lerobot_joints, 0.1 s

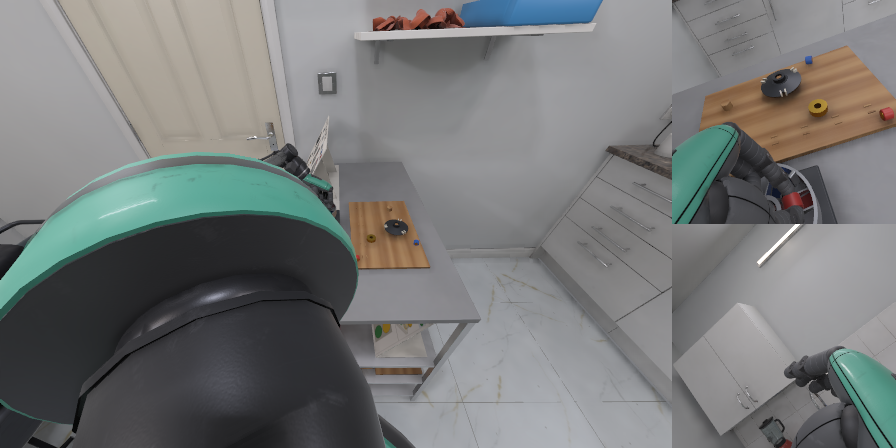R joints 49 12 7 128 13 -70 74, 511 -246 642, 82 57 4, 51 -76 40, 96, tips 15 -12 123, 21 106 124, 4 106 125, -13 107 122, -28 104 102. L joints -8 73 14 41 117 -84 -70, 286 665 93, -11 -29 -95, -95 33 1, 2, tips 15 -34 124, 16 -58 125, 7 -45 63, -10 -43 56, -22 -42 50. Torso joints 352. Base. Head 63 40. Camera 53 76 569, 33 69 -65, 89 -45 -3
{"right_j1.pos": 49.3, "right_j2.pos": 12.5, "right_j3.pos": 7.0, "right_j4.pos": 127.9, "right_j5.pos": 13.1, "right_j6.pos": -70.1, "right_j7.pos": 74.3, "right_grip.pos": 100, "right_thumb_x.pos": 15.0, "right_thumb_y.pos": -12.0, "right_thumb_z.pos": 123.1, "right_index_x.pos": 21.1, "right_index_y.pos": 105.6, "right_index_z.pos": 124.2, "right_middle_x.pos": 3.9, "right_middle_y.pos": 106.3, "right_middle_z.pos": 125.3, "right_ring_x.pos": -12.5, "right_ring_y.pos": 106.7, "right_ring_z.pos": 121.6, "right_little_x.pos": -28.1, "right_little_y.pos": 104.4, "right_little_z.pos": 102.2, "left_j1.pos": -8.2, "left_j2.pos": 72.7, "left_j3.pos": 13.9, "left_j4.pos": 41.2, "left_j5.pos": 116.8, "left_j6.pos": -83.8, "left_j7.pos": -70.2, "left_grip.pos": 2, "left_thumb_x.pos": 15.3, "left_thumb_y.pos": -34.4, "left_thumb_z.pos": 124.5, "left_index_x.pos": 15.9, "left_index_y.pos": -58.3, "left_index_z.pos": 125.3, "left_middle_x.pos": 6.5, "left_middle_y.pos": -44.8, "left_middle_z.pos": 62.7, "left_ring_x.pos": -10.0, "left_ring_y.pos": -43.1, "left_ring_z.pos": 55.8, "left_little_x.pos": -21.9, "left_little_y.pos": -41.8, "left_little_z.pos": 50.5, "t1.pos": 352.1, "forward.pos": 0.0, "left.pos": 0.0, "turn_left.pos": 0.0, "pan.pos": 63.2, "tilt.pos": 39.5}

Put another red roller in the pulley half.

{"right_j1.pos": 49.3, "right_j2.pos": 12.4, "right_j3.pos": 7.0, "right_j4.pos": 128.0, "right_j5.pos": 13.1, "right_j6.pos": -70.1, "right_j7.pos": 74.3, "right_grip.pos": 100, "right_thumb_x.pos": 14.9, "right_thumb_y.pos": -12.0, "right_thumb_z.pos": 123.1, "right_index_x.pos": 21.1, "right_index_y.pos": 105.6, "right_index_z.pos": 124.3, "right_middle_x.pos": 3.9, "right_middle_y.pos": 106.3, "right_middle_z.pos": 125.3, "right_ring_x.pos": -12.6, "right_ring_y.pos": 106.7, "right_ring_z.pos": 121.6, "right_little_x.pos": -28.1, "right_little_y.pos": 104.3, "right_little_z.pos": 102.2, "left_j1.pos": -8.3, "left_j2.pos": 72.7, "left_j3.pos": 14.0, "left_j4.pos": 41.3, "left_j5.pos": 116.9, "left_j6.pos": -83.8, "left_j7.pos": -70.2, "left_grip.pos": 3, "left_thumb_x.pos": 15.3, "left_thumb_y.pos": -33.3, "left_thumb_z.pos": 124.4, "left_index_x.pos": 15.9, "left_index_y.pos": -59.6, "left_index_z.pos": 125.3, "left_middle_x.pos": 6.5, "left_middle_y.pos": -44.9, "left_middle_z.pos": 62.6, "left_ring_x.pos": -10.3, "left_ring_y.pos": -42.5, "left_ring_z.pos": 56.1, "left_little_x.pos": -21.3, "left_little_y.pos": -41.3, "left_little_z.pos": 50.8, "t1.pos": 352.1, "forward.pos": 0.1, "left.pos": -0.1, "turn_left.pos": 0.0, "pan.pos": 63.2, "tilt.pos": 39.5}
